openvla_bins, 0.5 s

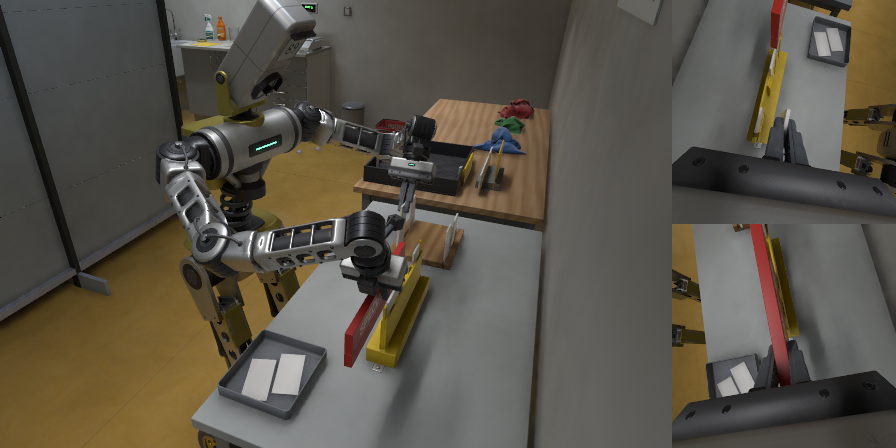R 86 133 909, 18 56 81, 92 19 -34, 14. L 172 -42 1177, -23 97 -6, -92 -20 34, 4. Base. Camera 777, 1 -88 -47

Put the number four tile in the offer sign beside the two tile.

128 128 128 128 128 128 1 130 166 78 127 128 128 0 128 128 128
